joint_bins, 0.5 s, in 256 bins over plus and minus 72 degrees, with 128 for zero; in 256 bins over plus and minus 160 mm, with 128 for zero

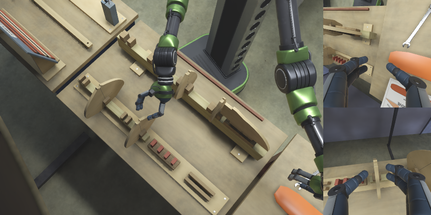R joints -46 30 66 15 -39 98, 626 284 246, 76 11 -64, 19 -98 5, 39, tips 0 -29 145, 12 28 146, -12 28 146. L joints 71 51 45 -11 -85 -142, 299 816 261, 11 -41 -91, -32 85 -42, 41, tips 0 29 146, 12 -29 147, -12 -29 147. Torso joints 725. Base. Camera 783 665 1424, -18 -29 -94, -84 54 -1

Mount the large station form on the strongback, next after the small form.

130 136 104 138 143 116 60 128 132 128 128 124 128 128 124 128 128 128 128 128 128 128 83 128 128 128 128 128 128 128 128 128 128 128 128 128
